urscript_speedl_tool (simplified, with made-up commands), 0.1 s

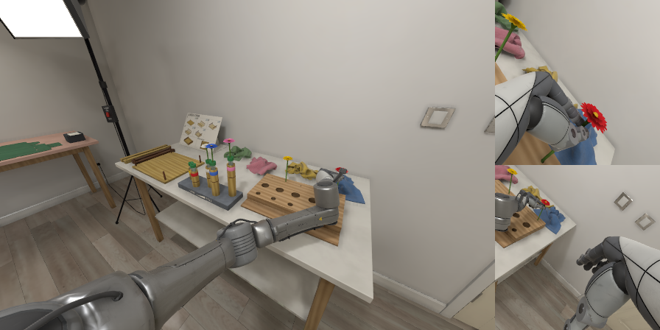R 482 151 107, 0 100 0, 36 0 93, 104, tips 9 -10 133, 25 112 135, 7 113 135, -11 113 131. L 408 379 638, 89 25 39, 40 -2 -91, 0, tips 17 -39 134, 18 -56 136, 7 -47 74, -11 -44 65. Base. Head 21 27. Camera 522, 0 45 89, 100 0 0

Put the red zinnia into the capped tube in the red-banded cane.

right: speedl(in_tool([0.000, 0.000, 0.000, 0.00, 0.00, 0.00]), a=5)
right: rq_move(0)
right: set_thumb([0.000, 0.000, 0.000])
right: set_index([0.000, 0.000, 0.000])
right: set_middle([0.000, 0.000, 0.000])
right: set_ring([0.000, 0.000, 0.000])
left: speedl(in_tool([0.001, 0.006, -0.019, 0.00, 0.00, 0.00]), a=5)
left: rq_move(254)
left: set_thumb([0.000, 0.000, 0.000])
left: set_index([0.000, 0.000, 0.000])
left: set_middle([0.000, 0.000, -0.018])
left: set_ring([0.000, -0.010, -0.019])
set_base([0.000, 0.000, 0.00])
set_head([0.00, 0.00])
